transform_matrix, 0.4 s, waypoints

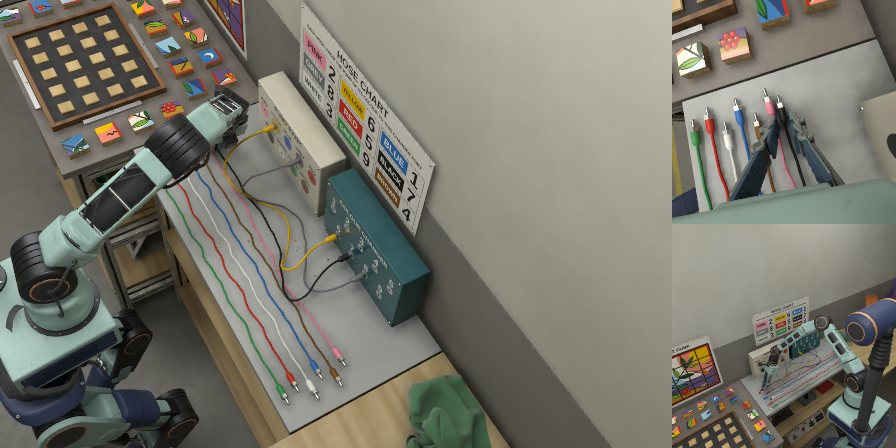R 547 269 28, 5 42 -91, 99 -13 0, 20. Base. Camera -12 -875 1543, 37 42 -83, 81 -58 6
matrix: 0.113 0.992 0.054 0.547 0.898 -0.125 0.422 0.269 0.425 0.001 -0.905 0.028; gripper: 0.020
base: 0.000 0.000 0.000

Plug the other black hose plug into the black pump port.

matrix: 0.114 0.992 0.056 0.549 0.899 -0.127 0.420 0.282 0.423 0.002 -0.906 0.023
